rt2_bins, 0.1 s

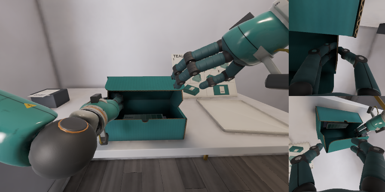R 458 -111 203, 59 47 -66, -42 87 25, 72, tips 0 -45 145, 12 44 146, -12 44 146. L 551 112 122, 99 4 -12, -5 100 -4, 0, tips 0 8 144, 12 -5 146, -12 -6 146. Base. Head 0 20. Camera 201 0 263, 94 0 -34, 0 -100 0

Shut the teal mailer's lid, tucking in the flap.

0 129 131 133 130 137 118 108 128 128 128 128 128 128 128 128 128 128 128 128 128 128 128 255 128 128 128 128 128 128 128 128 128 128 128 128 128 128
